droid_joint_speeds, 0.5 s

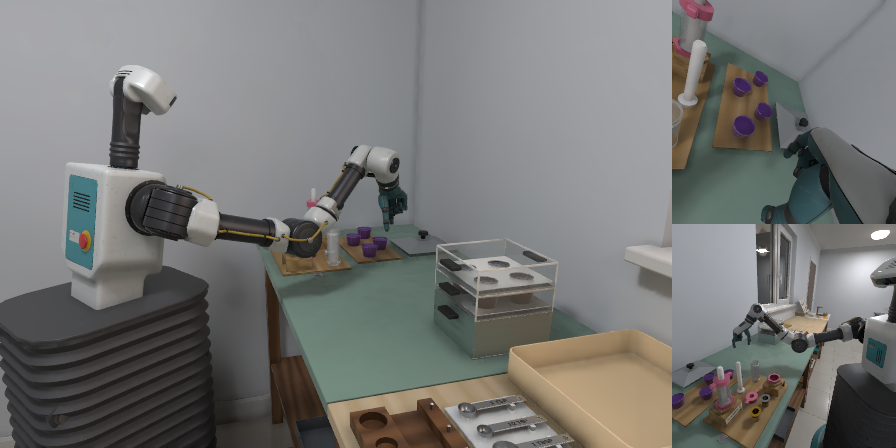R joints 76 13 68 23 -99 -26, 701 -313 149, 2 -8 -100, 91 42 -1, 46, tips 15 5 125, 15 88 126, 6 44 74, -10 40 66, -21 39 60. Torso joints 199. Base. Camera -504 -1128 521, 74 63 -25, 65 -76 -1

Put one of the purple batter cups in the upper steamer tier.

[0.18, -0.34, -0.63, -0.16, 0.41, 0.00, 0.52, 0.000, 0.000, 0.000, 0.000, 0.000, 0.000, 0.000, 0.000, 0.000, 0.000, 0.000, 0.000, 0.000, 0.000, 0.000, 0.000, 0.000, 0.000, 0.000]
